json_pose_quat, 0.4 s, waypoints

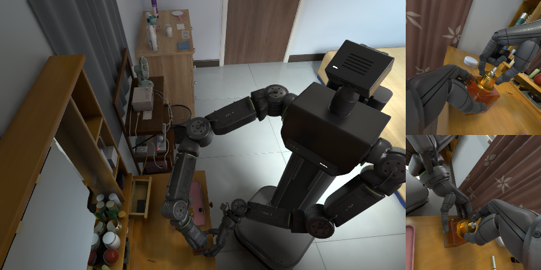R 565 -137 840, 0 -2 -100, -11 99 -2, 12, tips 11 21 104, 13 55 105, 5 36 60, -8 34 54, -18 33 48. L 549 -131 794, 72 -57 -40, -62 -78 -1, 54, tips 14 -9 105, 18 -77 107, 5 -74 105, -9 -75 103, -23 -72 92. Base. Camera 771 92 1805, -47 -46 -75, -70 72 0
{"right": {"position": [0.565, -0.137, 0.840], "rotation": [0.000, -0.057, 0.998, -0.011], "gripper": 0.012, "thumb": [0.011, 0.021, 0.104], "index": [0.013, 0.055, 0.105], "middle": [0.005, 0.036, 0.060], "ring": [-0.008, 0.034, 0.054], "little": [-0.018, 0.033, 0.048]}, "left": {"position": [0.549, -0.131, 0.794], "rotation": [0.177, 0.791, -0.277, 0.516], "gripper": 0.054, "thumb": [0.014, -0.009, 0.105], "index": [0.018, -0.077, 0.107], "middle": [0.005, -0.074, 0.105], "ring": [-0.009, -0.075, 0.103], "little": [-0.023, -0.072, 0.092]}, "base": [0.000, 0.000, 0.000]}

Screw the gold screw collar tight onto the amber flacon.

{"right": {"position": [0.565, -0.139, 0.840], "rotation": [0.002, 0.310, 0.951, -0.011], "gripper": 0.000, "thumb": [0.016, 0.047, 0.094], "index": [0.017, 0.030, 0.094], "middle": [0.005, 0.036, 0.056], "ring": [-0.008, 0.034, 0.052], "little": [-0.018, 0.033, 0.045]}, "left": {"position": [0.549, -0.132, 0.792], "rotation": [0.176, 0.791, -0.278, 0.515], "gripper": 0.039, "thumb": [0.010, -0.035, 0.100], "index": [0.018, -0.072, 0.107], "middle": [0.004, -0.059, 0.103], "ring": [-0.009, -0.072, 0.103], "little": [-0.024, -0.073, 0.092]}}
